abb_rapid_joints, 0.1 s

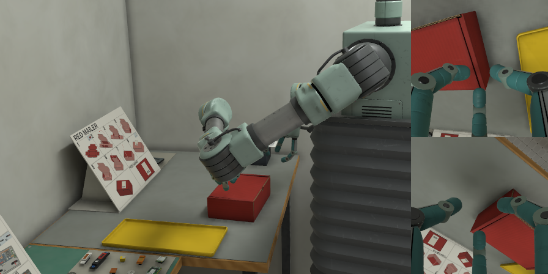R joints 21 49 -38 130 70 -115 -15, 428 -284 920, 41 -5 -91, -23 96 -16, 50, tips 0 -33 147, 29 16 146, -29 16 147. L joints 54 23 -66 99 97 -106 33, 474 34 921, 2 -26 -97, -39 89 -24, 29, tips 0 23 146, 19 -11 146, -19 -11 146. Torso joints 479. Base. Camera -215 1444 1520, 45 -85 -28, -89 -46 -5
T_ROB_R: MoveAbsJ [20.9,49.3,-37.7,129.8,70.0,-114.6,-15.5], vmax, fine, tool0;
T_ROB_R: g_MoveTo 50.5;
T_ROB_R: Set_thumb [0.0,-33.0,146.8];
T_ROB_R: Set_index [29.0,16.5,146.3];
T_ROB_R: Set_middle [-29.0,16.5,146.7];
T_ROB_L: MoveAbsJ [54.0,23.2,-65.8,99.0,96.9,-106.0,32.5], vmax, fine, tool0;
T_ROB_L: g_MoveTo 28.7;
T_ROB_L: Set_thumb [0.0,23.2,145.9];
T_ROB_L: Set_index [18.5,-11.0,145.9];
T_ROB_L: Set_middle [-19.1,-11.3,145.9];
Set_torso [479.0];
Set_base [0.0,0.0,0.0];

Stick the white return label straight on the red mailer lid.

T_ROB_R: MoveAbsJ [10.8,58.1,-30.8,127.5,54.0,-90.6,-31.6], vmax, fine, tool0;
T_ROB_R: Set_thumb [0.0,-32.8,147.1];
T_ROB_R: Set_index [29.1,16.4,146.2];
T_ROB_R: Set_middle [-29.0,16.3,146.7];
T_ROB_L: MoveAbsJ [53.3,21.6,-63.9,95.7,94.3,-102.7,33.0], vmax, fine, tool0;
T_ROB_L: g_MoveTo 32.1;
T_ROB_L: Set_thumb [0.0,24.4,146.4];
T_ROB_L: Set_index [20.6,-12.4,146.8];
T_ROB_L: Set_middle [-20.8,-12.3,146.6];
